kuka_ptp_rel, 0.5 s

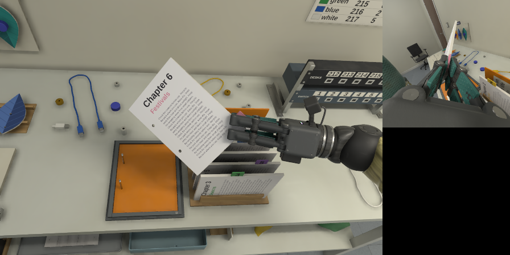R joints 111 42 57 105 15 -56 107, 646 14 1107, -38 91 -15, 77 22 -60, 7. Torso joints 638. Camera 306 -67 1522, 53 29 -80, 60 -79 11

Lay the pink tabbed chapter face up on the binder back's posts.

PTP_REL {A1 -3.51, A2 6.04, A3 0.89, A4 14.27, A5 11.74, A6 17.01, A7 2.22}
GRIP(0.0)
